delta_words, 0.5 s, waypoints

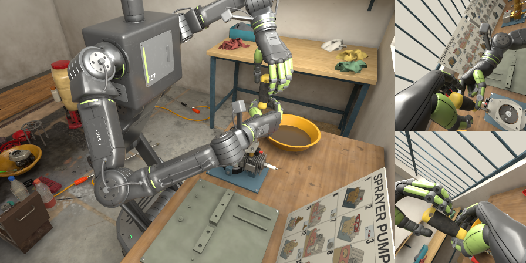R 186 377 641, 10 -1 100, 100 2 -10, 20, tips 16 30 124, 25 64 125, 7 65 125, -10 43 56, -22 42 51. L 182 319 643, 0 100 1, -35 -1 94, 58, tips 15 -11 125, 21 -83 126, 4 -83 125, -12 -84 122, -27 -86 109. Base. Camera 1476, -1 60 80, 100 2 0

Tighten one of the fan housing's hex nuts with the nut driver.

R down 5 tipaway 0 close 15t504527490i497486495m499487495r500500500l501499501 L down 3 near 1t500500500i500500500m500500500r500500500l500500500 B500500500
